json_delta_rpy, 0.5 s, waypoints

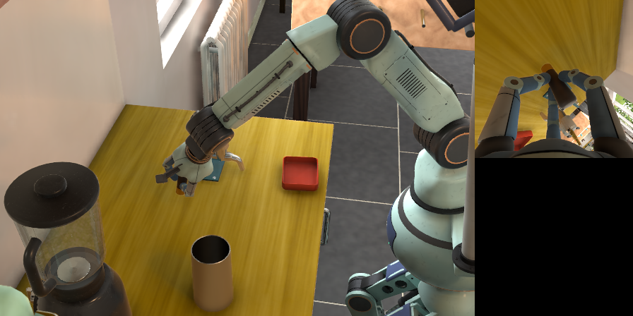R 549 151 977, 39 -33 -86, 33 -82 47, 19, tips 0 -15 145, 16 8 145, -17 8 146. Base. Camera 170 1170 1906, 18 -76 -63, -97 -22 -1

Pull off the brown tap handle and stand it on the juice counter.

{"arm": {"position": {"x": -16.1, "y": 2.6, "z": -31.8}, "rotation": {"roll": -13.9, "pitch": 9.2, "yaw": 8.5}, "grip": 0.03, "thumb": {"thumb_x": 0.0, "thumb_y": 12.5, "thumb_z": -6.5}, "index": {"index_x": -27.7, "index_y": -9.4, "index_z": -17.9}, "middle": {"middle_x": 28.0, "middle_y": -10.0, "middle_z": -17.0}}, "base": {"forward": -0.2, "left": 0.0, "turn_left": 0.0}}
